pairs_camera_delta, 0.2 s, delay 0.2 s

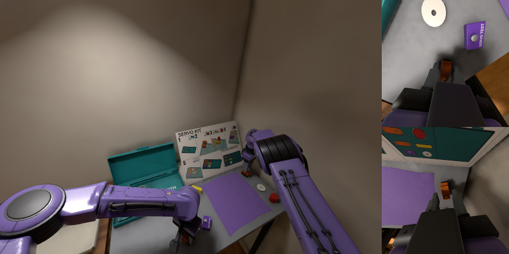R 330 239 749, 1 88 47, 78 -30 55, 34. L -13 416 491, 0 88 47, 83 26 -49, 34. Base. Camera 1426, 0 -88 -47

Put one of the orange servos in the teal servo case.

R: position x=+0 y=+0 z=+0 | L: position x=+0 y=+0 z=+0 grip=-34 | base forward=+0 left=+0 turn_left=+0.0
